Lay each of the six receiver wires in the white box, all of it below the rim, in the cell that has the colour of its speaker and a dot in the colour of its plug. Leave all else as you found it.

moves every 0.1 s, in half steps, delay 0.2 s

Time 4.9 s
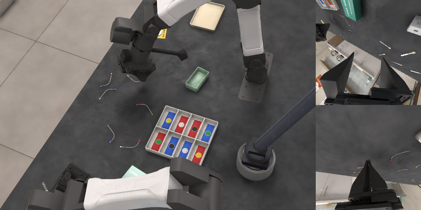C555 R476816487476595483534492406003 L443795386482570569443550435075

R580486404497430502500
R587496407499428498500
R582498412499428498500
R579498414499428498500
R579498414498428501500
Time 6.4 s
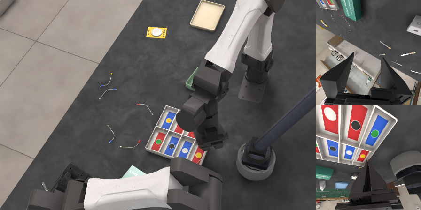C555 R517814431514593467598493520003 L443795386482570569443550435075

hold
hold
hold
hold
hold
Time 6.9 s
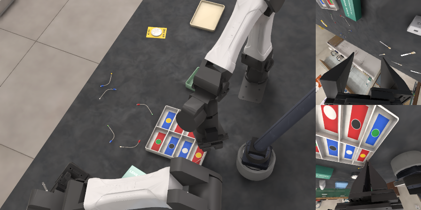C555 R517814431514593466598493520003 L443795386482570569443550435075

hold
hold
hold
hold
hold
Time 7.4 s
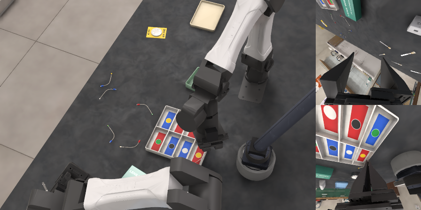C555 R517814431514593466598493520003 L443795386482570569443550435075

hold
hold
R500498512500500496500
R495490519497502495500
R496488521497504495500
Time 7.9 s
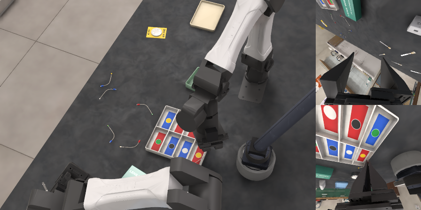C555 R517814431514593466598493520003 L443795386482570569443550435075

R496490516
R498494513
R501496509498500501500
hold
hold
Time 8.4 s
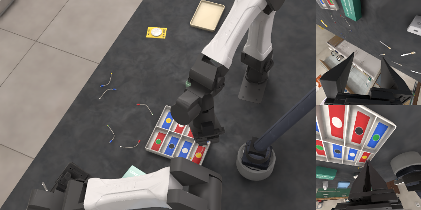C555 R515812435515592465598491518003 L443795386482570569443550435075

hold
hold
hold
hold
hold
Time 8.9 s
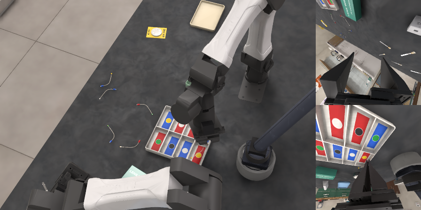C555 R516812435515592465598491518003 L443795386482570569443550435075

hold
R502510499
R501522497
R502528499499498498500
R503530501
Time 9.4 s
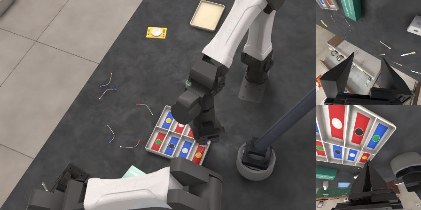C555 R516813435515592465598492519003 L443795386482570569443550435075

R501530502502500496500
R498528501
R496522500
R496516500502502499500
hold
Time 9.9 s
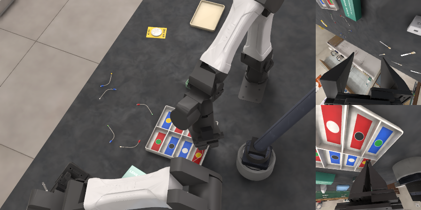C555 R515818434515592465598491519003 L443795386482570569443550435075

hold
hold
R499506503501502497510
R499506503501502497507
R501506502
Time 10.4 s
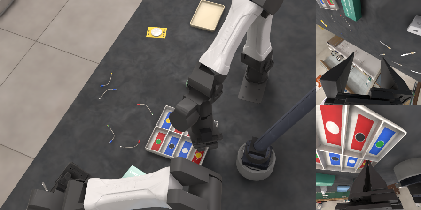C555 R515819434515592465598491518005 L443795386482570569443550435075

hold
hold
hold
R497476502502504499500
R490450506503510501500
R464436521502534503500
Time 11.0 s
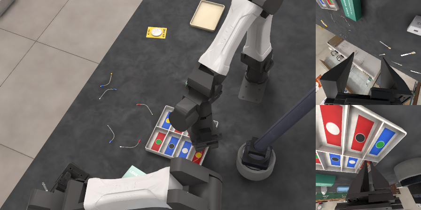C555 R515819434516592465598490518009 L443795386482570569443550435075

R437438542500558507500
R422452553499572510500
R423470555501576509500
R428486554503576505500
R430494558505576504500
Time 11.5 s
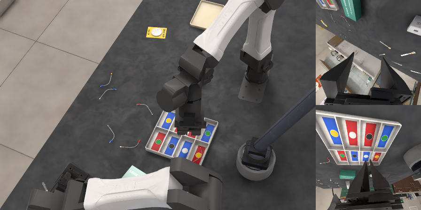C555 R505809441502593464598492485009 L443795386482570569443550435075

R430498558505578504500
R430502558504578502500
R428506559505578501500
R428508559505576501500
R424510559504576502500
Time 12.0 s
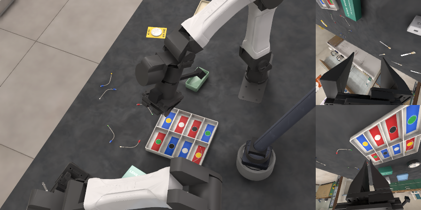C555 R489808455479594474568495427009 L443795386482570569443550435075

R423516558502570503500
R436532549501556502500
R457546537500538500500
R481542523499520498500
R495530512501510497500
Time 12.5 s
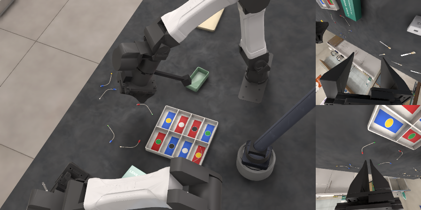C555 R473812468469595493516498401009 L443795386482570569443550435075

R504520507500504496500
hold
R504512502
hold
hold
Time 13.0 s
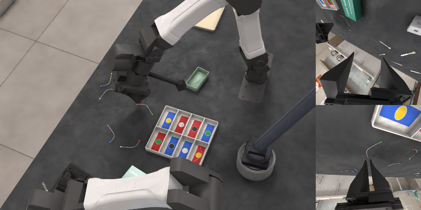C555 R471817471469595495508497400009 L443795386482570569443550435075

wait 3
R501518502501500497512
R501524502501498497500
R502528503
R502526503
R501524502499498498500
R502522503
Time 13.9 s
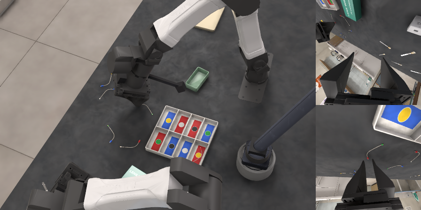C555 R471820471469595495508498400021 L443795386482570569443550435075

R502520503
R504520502500500496500
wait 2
R505520504501500497479
hold
R505520504
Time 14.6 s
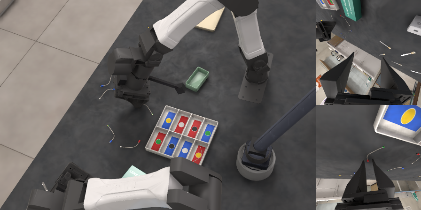C555 R470821471469595494509497400021 L443795386482570569443550435075

hold
hold
hold
R508490493500492496500
R513462478496482498500
R517438462493460500500
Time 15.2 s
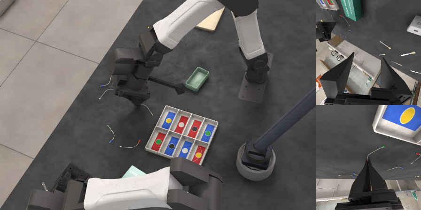C555 R470821470469595494509497400003 L443795386482570569443550435075

R516424444490438503500
R509434437490424506500
R508456435490418506500
R516476437491416505500
R519490438492418502500
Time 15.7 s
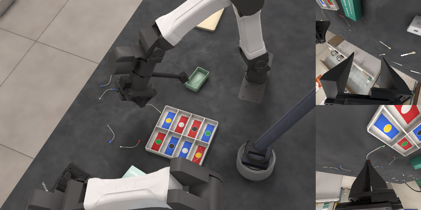C555 R475812462477595479545491411003 L443795386482570569443550435075

R519500438493418500500
R519504438495416499500
R518504436496418500500
R516508433494422501500
R511516436493434504500
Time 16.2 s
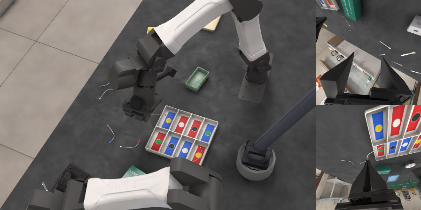C555 R479808447496593463592489462003 L443795386482570569443550435075

R506524448495452503500
R505526465498472501500
R505524481
hold
R501510495
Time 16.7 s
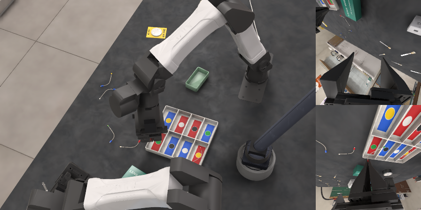C555 R482812435512592462599491509003 L443795386482570569443550435075

hold
R505510497501498497500
hold
hold
R503508498
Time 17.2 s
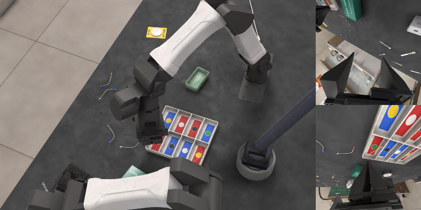C555 R482813434512592462599492510003 L443795386482570569443550435075

hold
hold
hold
hold
hold
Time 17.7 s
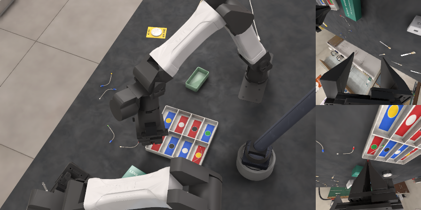C555 R481813434512592462599492510003 L443795386482570569443550435075

hold
R501516502499500498500
R500524504498500497500
R502530503498500497500
R500528504
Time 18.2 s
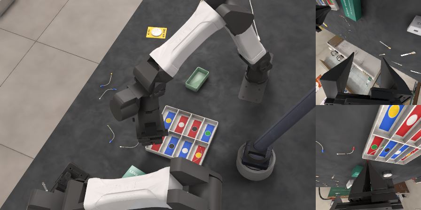C555 R481814434511592462599492510003 L443795386482570569443550435075

R503524505499500498500
R508518502499498498500
R513516502
R511510503500498500500
hold
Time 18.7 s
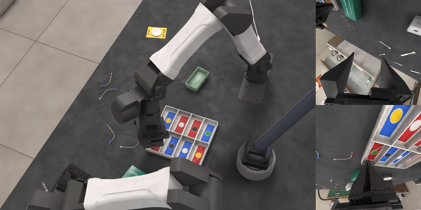C555 R482818435512591461599491511003 L443795386482570569443550435075

hold
hold
hold
R502496499498498501510
R502496499498498501507
hold
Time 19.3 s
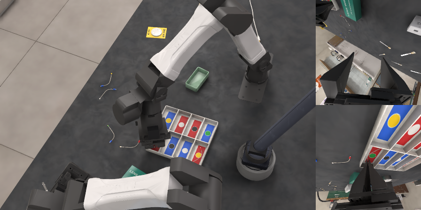C555 R483819435513591462599490511003 L443795386482570569443550435075

hold
hold
hold
R499478498499500503500
R493462497499502503500
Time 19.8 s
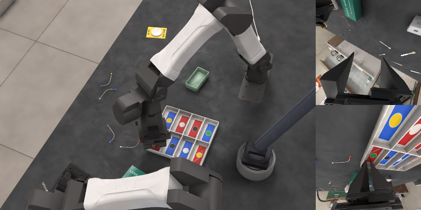C555 R483819435513591462599490511009 L443795386482570569443550435075

R472460503500524507500
R450470509499546510500
R449484516501562509500
R458494520503566505500
R470500520503556501500
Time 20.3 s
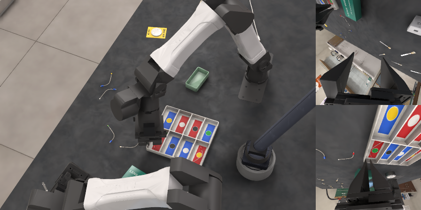C555 R480816436506592461600492496009 L443795386482570569443550435075

R479506519502546499500
R486506515502530499500
R493506511501516497500
hold
hold
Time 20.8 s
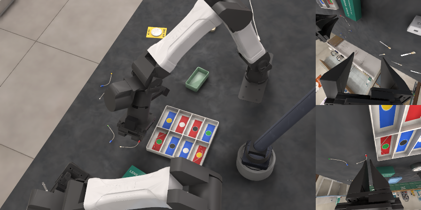C555 R473816439490593464589493456009 L443795386482570569443550435075

hold
hold
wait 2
R499512503502502499512
R499522503
R500530504501502497500
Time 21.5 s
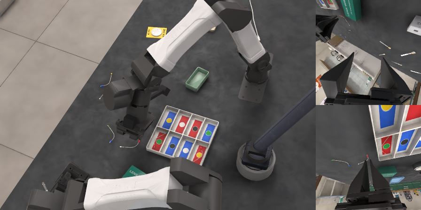C555 R472816440489593464588492454011 L443795386482570569443550435075

R503532505
R505528504
R505524504502502496500
R503522505
R503520505
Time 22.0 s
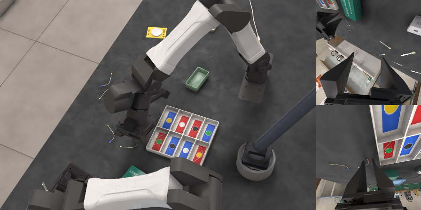C555 R472820440489593464588492454021 L443795386482570569443550435075

hold
hold
R503520505501502497479
hold
hold
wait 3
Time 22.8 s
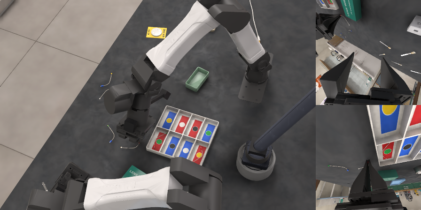C555 R473821440490592463588491454003 L443795386482570569443550435075

hold
R511492510503498498500
R523466515502494496500
R542438528504480495500
R558420531501466497500
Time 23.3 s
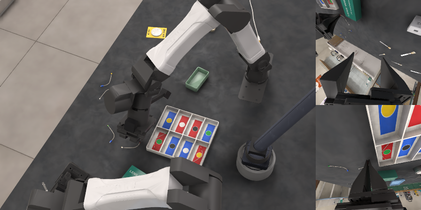C555 R474820441492593464588490454003 L443795386482570569443550435075

R574430535501452502500
R586456540502444503500
R599486549504442502500
R598500547505446501500
R583508539504460502500
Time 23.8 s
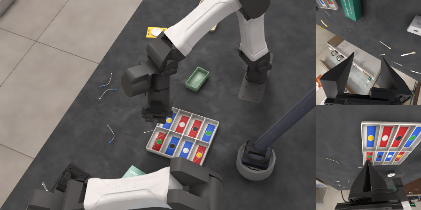C555 R491808450505594468599490487003 L443795386482570569443550435075

R565512531501472502500
R540514520
R522510510500494500500
R511506503
hold
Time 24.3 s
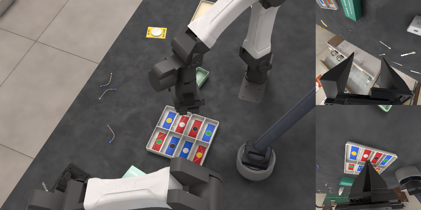C555 R506811458512595472599491512003 L443795386482570569443550435075

hold
hold
hold
hold
hold
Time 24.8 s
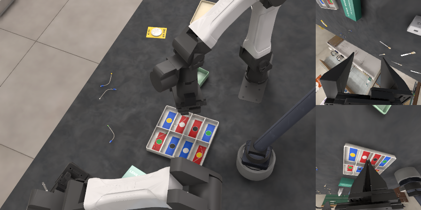C555 R507811459512595472599491512003 L443795386482570569443550435075

hold
hold
hold
R499514498
R499528498500500500500
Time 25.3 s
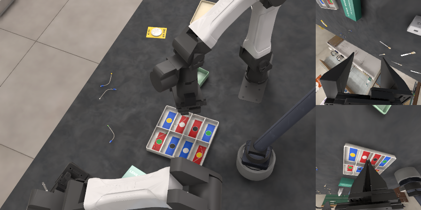C555 R507811459512595472599491512003 L443795386482570569443550435075

R500534500
R499534503
R501532502
R500530500
R498524501501500497500
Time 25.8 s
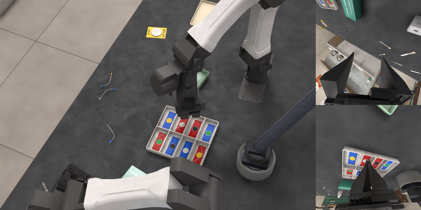C555 R506816458512595472599491512003 L443795386482570569443550435075

R499516503
R501510502501500497500
R501508502
hold
hold
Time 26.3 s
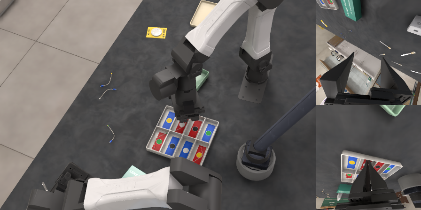C555 R506820458512595472599491512003 L443795386482570569443550435075

hold
R500506500502500499510
R500506500502500499507
hold
R499506503
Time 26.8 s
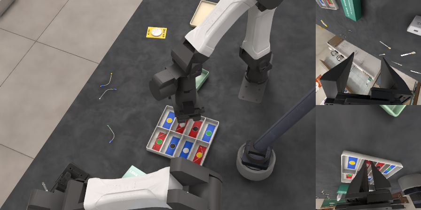C555 R506820458512595473599491512012 L443795386482570569443550435075

hold
hold
hold
hold
R498476501
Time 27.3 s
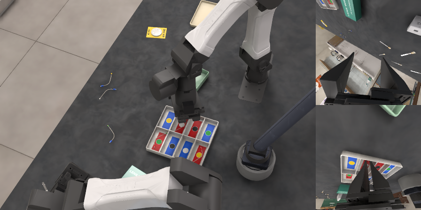C555 R506820458512595472599491512009 L443795386482570569443550435075

R492450502502506499500
R465438511501530502500
R435442527499556505500
R417458537498572508500
R417476540500576507500
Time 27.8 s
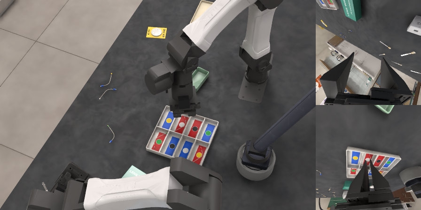C555 R502812460510595472599489500009 L443795386482570569443550435075

R423494539500576504500
R426502539502576503500
R427504538502576503500
R425504538503576505500
R426502539503574505500
